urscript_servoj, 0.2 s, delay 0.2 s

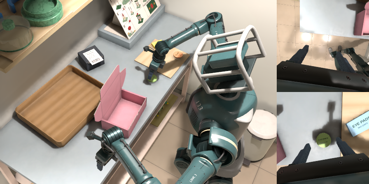R joints 97 84 -117 119 71 -65 51, 383 -389 921, 20 -4 -98, -19 -98 0, 80. L joints 132 64 -122 112 105 -80 18, 433 293 1116, 16 -8 -98, -43 -90 0, 86. Torso joints 447. Base. Camera 194 867 2290, 13 -62 -77, -97 -23 1
servoj([1.6898, 1.4634, -2.0382, 2.0847, 1.2329, -1.1312, 0.8986]) # right
rq_move(70) # right
servoj([2.3006, 1.1200, -2.1220, 1.9611, 1.8385, -1.4041, 0.3201]) # left
rq_move(57) # left
set_torso([0.447])
set_base([0.000, 0.000, 0.0000])

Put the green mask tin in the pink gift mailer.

servoj([1.6530, 1.4456, -2.0531, 2.0666, 1.2040, -1.0869, 0.9180]) # right
servoj([2.3006, 1.1186, -2.1223, 1.9607, 1.8378, -1.4044, 0.3204]) # left
set_base([0.000, 0.000, -0.0001])
